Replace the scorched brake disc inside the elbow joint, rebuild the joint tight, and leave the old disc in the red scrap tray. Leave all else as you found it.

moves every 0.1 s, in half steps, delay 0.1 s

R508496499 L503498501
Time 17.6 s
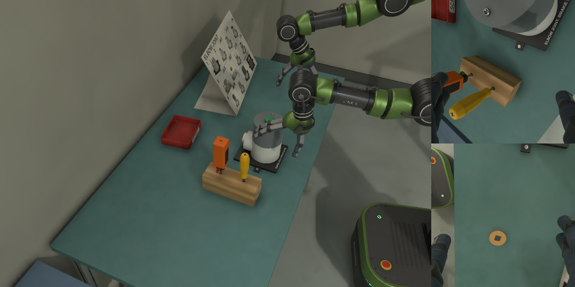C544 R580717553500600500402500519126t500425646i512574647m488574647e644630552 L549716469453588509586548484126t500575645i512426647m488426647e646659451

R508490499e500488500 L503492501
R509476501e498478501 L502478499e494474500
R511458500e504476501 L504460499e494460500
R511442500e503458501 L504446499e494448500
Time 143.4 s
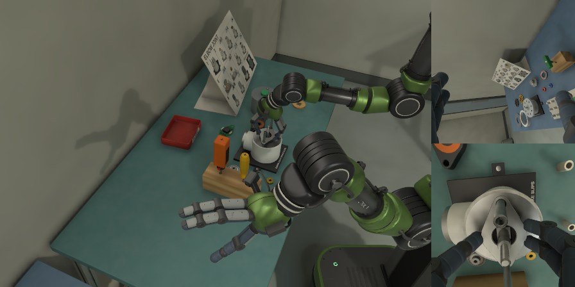C544 R547736503502600499591498459048t500468645i512532646m488532647e648684487 L495642335408532476531595508126t500575645i512426647m488426647e601667362

R503456501
R503448501
R503446501
R503444501
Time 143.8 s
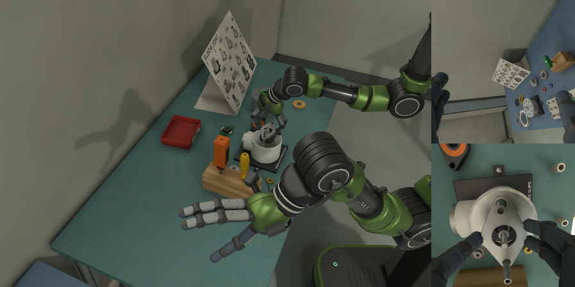C544 R547729503502600499591498459048t500468645i512532646m488532647e648684487 L495642335408532476531595508126t500575645i512426647m488426647e601667362

R502446499
R503446503
R516444514500502500500
R531446527500506500500
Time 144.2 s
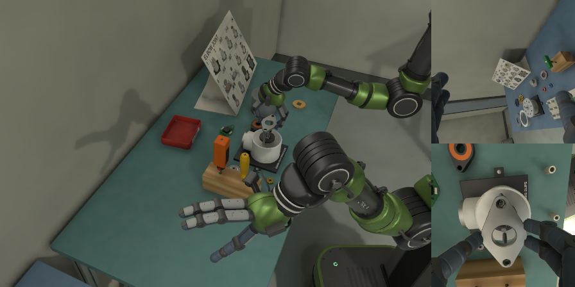C544 R547719504502600499591498459048t500468645i512532646m488532647e646684487 L495642335408532476531595508126t500575645i512426647m488426647e601667362

R552462545500508500500
R567484561500510500500
R576510568500512500500
R576530568500512500500
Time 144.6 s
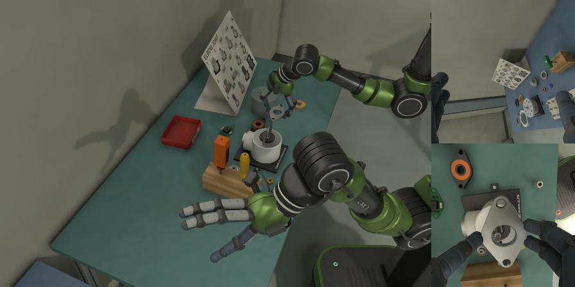C544 R557716513501600499589498454048t500468645i512532646m488532647e653684487 L495642335408532476531595508126t500575645i512426647m488426647e601667362

R572550563500514500500
R563564556502514499500
R556578548501514497500
R547586541502514499500
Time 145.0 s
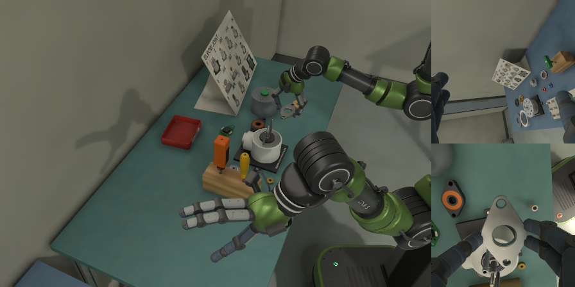C544 R568726523502600499584498447048t500468645i512532646m488532647e662684484 L495642335408532476531595508126t500575645i512426647m488426647e601667362

R538594533500512500500
R533598526500512500500
R524600519500512500500
R518600515502512499500
